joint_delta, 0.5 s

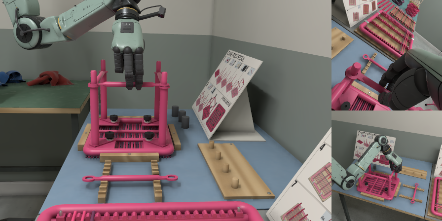R joints 17 17 102 -30 -104 60, 560 -235 213, 1 11 -99, 4 -99 -11, 9, tips 19 42 149, 31 70 150, 8 71 150, -13 51 67. Torso joints 787. Base. Camera 630 -1100 372, 2 96 -27, 100 -1 3

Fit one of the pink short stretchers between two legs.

R500500500500500500502t500499500i500501500m500501500r500499501 B500500500
